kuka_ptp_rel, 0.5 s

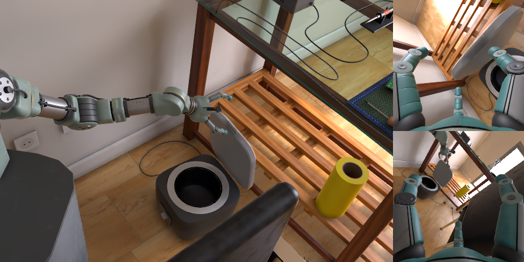R joints 42 63 -83 125 50 13 71, 399 -86 640, 41 91 -8, 89 -39 23, 142, tips 0 -82 147, 71 41 147, -71 41 147. L joints 21 35 7 72 25 -57 112, 595 627 505, 66 45 -60, 38 -89 -26, 123, tips 0 70 146, 60 -35 147, -60 -35 147. Torso joints 73. Camera 517 -443 1629, 1 66 -75, 99 11 10

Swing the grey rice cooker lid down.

R: PTP_REL {A1 0.13, A2 0.34, A3 0.58, A4 0.86, A5 1.21, A6 -0.83, A7 -0.32}
L: PTP_REL {A1 0.07, A2 0.21, A3 0.11, A4 0.77, A5 0.51, A6 -1.04, A7 0.24}
SET_torso({t1 -45.8})
